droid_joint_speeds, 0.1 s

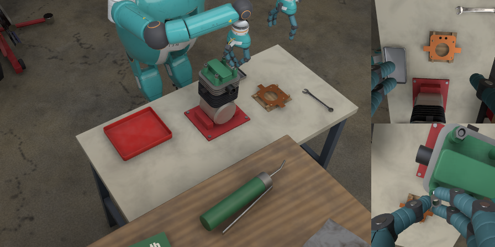R joints 121 35 -68 81 102 -100 -128, 493 19 317, 0 0 -100, -93 -38 0, 0, tips 0 -9 145, 12 10 146, -12 6 145. L joints 132 86 -93 107 -66 92 47, 455 278 339, 0 -1 -100, 100 -1 0, 95, tips 0 56 145, 12 -56 147, -12 -56 147. Torso joints 424. Base. Camera 1422 -826 1374, -55 36 -75, 56 83 -1

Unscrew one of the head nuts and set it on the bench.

[0.02, 0.00, 0.01, -0.02, 0.01, -0.02, -0.01, 1.00, 0.000, 0.000, 0.000, 0.000, 0.000, 0.000, 0.000, 0.000, 0.000, 0.00, 0.00, 0.00, 0.00, 0.00, 0.00, 0.00, 0.25, 0.000, 0.000, 0.000, 0.000, 0.000, 0.000, 0.000, 0.000, 0.000, 0.000, 0.000, 0.000, 0.00]
